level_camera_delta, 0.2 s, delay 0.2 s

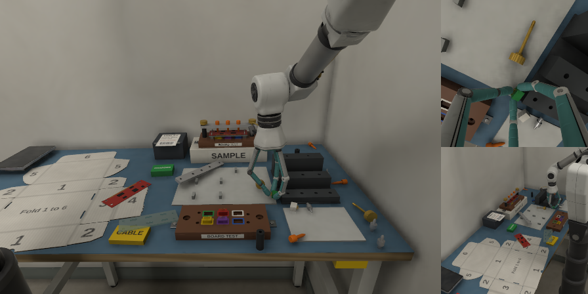R 132 413 593, 7 100 -4, 100 -7 -3, 15, tips 0 -10 197, 15 4 199, -16 6 199. Base. Camera 435, -2 41 91, 100 4 0

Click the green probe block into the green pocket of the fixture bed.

R468462480508499533485t500502499i486498496m514494495 B500500500
